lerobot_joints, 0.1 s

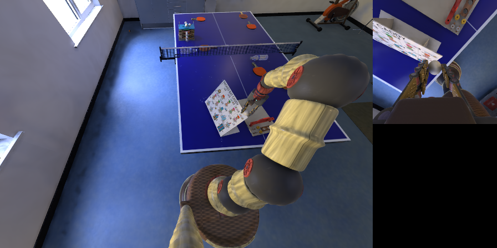R joints 28 9 31 92 0 47 20, 520 -260 330, 0 -1 -100, -74 -68 0, 36. Torso joints 324. Base. Head -3 60. Camera 44 185 1038, 49 -2 -87, -5 -100 0
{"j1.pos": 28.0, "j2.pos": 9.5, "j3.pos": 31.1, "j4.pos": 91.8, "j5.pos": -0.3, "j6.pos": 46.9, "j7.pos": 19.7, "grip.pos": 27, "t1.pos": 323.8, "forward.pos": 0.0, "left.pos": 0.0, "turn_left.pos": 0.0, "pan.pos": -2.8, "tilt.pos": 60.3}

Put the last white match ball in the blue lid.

{"j1.pos": 23.0, "j2.pos": 6.2, "j3.pos": 32.1, "j4.pos": 95.4, "j5.pos": 0.3, "j6.pos": 45.9, "j7.pos": 18.5, "grip.pos": 26, "t1.pos": 323.8, "forward.pos": 0.1, "left.pos": -0.2, "turn_left.pos": 0.0, "pan.pos": -2.9, "tilt.pos": 60.3}
